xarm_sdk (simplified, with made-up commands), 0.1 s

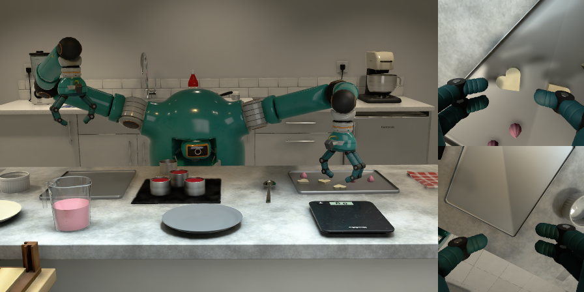R 398 -362 191, 1 1 -100, 57 -82 0, 55, tips 0 -36 135, 12 36 135, -12 36 135. L 518 464 32, 1 0 -100, -72 -69 0, 51, tips 0 35 131, 12 -33 132, -12 -33 133. Base. Camera 2003 127 448, -98 -2 -21, -2 100 -1
right.set_servo_cartesian([398.3, -362.4, 190.7, -179.9, -0.4, 34.8])
right.set_gripper_position(369)
right.move_thumb(0.0, -36.2, 134.6)
right.move_index(11.5, 35.6, 135.0)
right.move_middle(-11.5, 35.6, 134.9)
left.set_servo_cartesian([517.6, 464.1, 32.3, -179.7, -0.4, -46.0])
left.set_gripper_position(343)
left.move_thumb(0.0, 34.8, 131.2)
left.move_index(11.5, -33.3, 132.4)
left.move_middle(-11.5, -33.1, 132.9)
base.move(0.0, 0.0, 0.0)

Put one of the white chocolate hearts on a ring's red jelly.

right.set_servo_cartesian([398.3, -362.5, 190.5, -179.9, -0.4, 34.8])
right.move_thumb(0.0, -36.3, 134.5)
right.move_index(11.5, 35.5, 135.1)
right.move_middle(-11.5, 35.5, 135.0)
left.set_servo_cartesian([518.3, 464.1, 31.6, -179.7, -0.5, -45.9])
left.set_gripper_position(329)
left.move_thumb(0.0, 31.8, 130.2)
left.move_index(11.5, -30.9, 131.5)
left.move_middle(-11.5, -31.2, 131.9)
base.move(-0.2, 0.0, 0.0)
